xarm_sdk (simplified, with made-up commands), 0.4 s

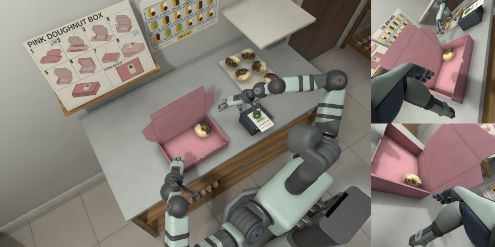R 485 -128 913, 9 7 -99, 75 66 12, 81, tips 13 -13 102, 17 88 105, 3 92 104, -10 92 101. L 391 257 963, 13 -13 -98, -70 69 -18, 79, tips 13 7 104, 18 -84 106, 3 -85 106, -11 -86 102. Base. Camera 57 428 1987, 42 -28 -86, -65 -76 -7
right.set_servo_cartesian([485.2, -127.6, 912.6, 173.3, 0.2, 131.4])
right.set_gripper_position(850)
right.move_thumb(13.1, -12.9, 102.0)
right.move_index(17.3, 87.9, 104.6)
right.move_middle(3.3, 91.8, 104.1)
right.move_ring(-10.4, 92.3, 101.3)
left.set_servo_cartesian([391.0, 256.6, 963.0, -169.5, 0.1, -134.9])
left.set_gripper_position(828)
left.move_thumb(12.6, 6.6, 104.4)
left.move_index(17.5, -84.3, 105.8)
left.move_middle(3.4, -84.9, 105.8)
left.move_ring(-10.9, -86.0, 102.0)
base.move(0.0, 0.0, 0.0)

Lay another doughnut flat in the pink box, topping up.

right.set_servo_cartesian([486.7, -223.7, 919.2, 171.0, 0.2, 129.6])
right.move_thumb(13.1, -13.8, 101.5)
right.move_index(17.5, 91.2, 103.0)
right.move_middle(3.3, 92.4, 104.0)
right.move_ring(-10.4, 92.9, 101.0)
left.set_servo_cartesian([390.6, 256.4, 963.2, -169.5, 0.2, -134.9])
left.set_gripper_position(825)
left.move_thumb(12.7, 6.4, 104.6)
left.move_index(17.6, -86.4, 105.3)
left.move_middle(3.3, -84.4, 105.7)
left.move_ring(-10.8, -86.2, 102.0)
base.move(-0.1, 0.0, 0.0)
